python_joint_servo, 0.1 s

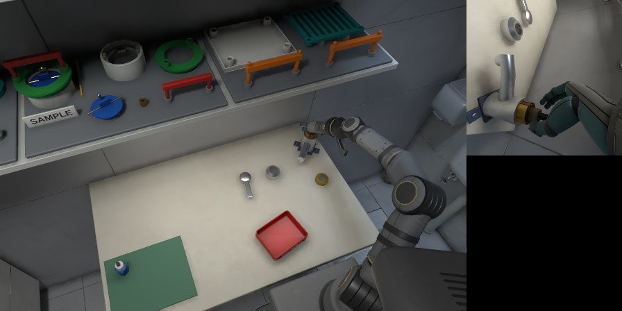R joints 59 42 46 87 19 24 -118, 619 -176 128, 54 -34 -77, 54 84 0, 36, tips 13 16 104, 17 64 105, 3 65 105. Torso joints 507. Base. Camera -10 374 1053, 54 -21 -81, -34 -94 1
arm.servo_j([1.036, 0.738, 0.807, 1.512, 0.335, 0.421, -2.064])
arm.gripper.move(0.036)
arm.move_thumb(0.013, 0.016, 0.104)
arm.move_index(0.017, 0.064, 0.105)
arm.move_middle(0.003, 0.065, 0.105)
torso.move(0.507)
base.move(0.000, 0.000, 0.000)

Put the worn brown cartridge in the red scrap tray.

arm.servo_j([1.021, 0.771, 0.796, 1.489, 0.326, 0.412, -2.074])
arm.gripper.move(0.030)
arm.move_thumb(0.013, 0.022, 0.104)
arm.move_index(0.017, 0.059, 0.105)
arm.move_middle(0.003, 0.062, 0.105)
